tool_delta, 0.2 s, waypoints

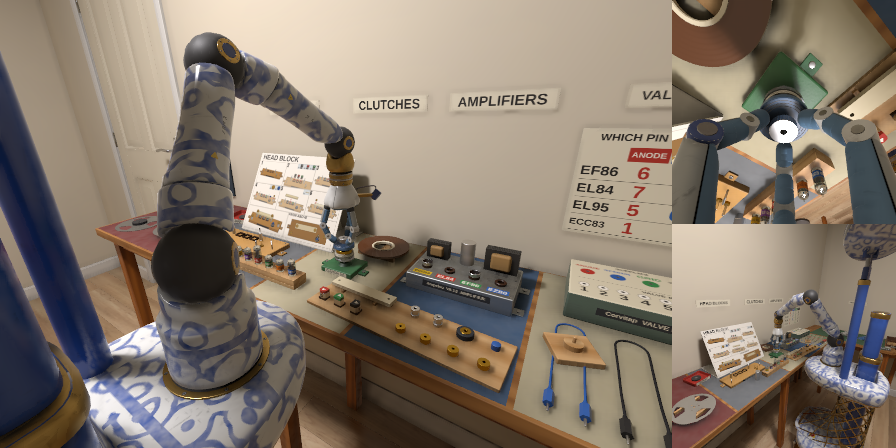R 4 345 806, 0 100 0, -45 0 -89, 33, tips 0 -25 147, 21 12 146, -21 12 146. Base. Camera 1220, -2 35 93, 100 4 0

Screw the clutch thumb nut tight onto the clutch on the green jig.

R500500500500500500502t500499500i501501500m499501501 B500500500
